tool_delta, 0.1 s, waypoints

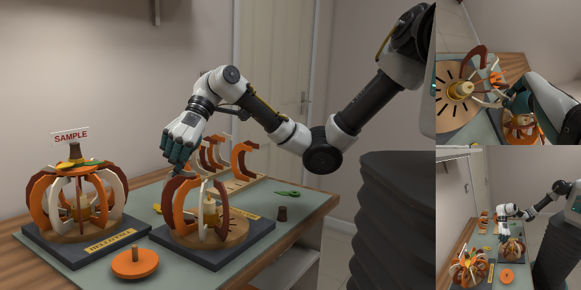R -91 256 740, -35 94 -3, -20 -10 -97, 0, tips 15 39 125, 16 54 126, 7 44 65, -10 42 58, -22 41 53. Base. Camera 422, 0 25 97, 100 -1 0

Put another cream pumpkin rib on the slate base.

R502499504t501508498i501493498m500500500r501499501l500500500 B500500500
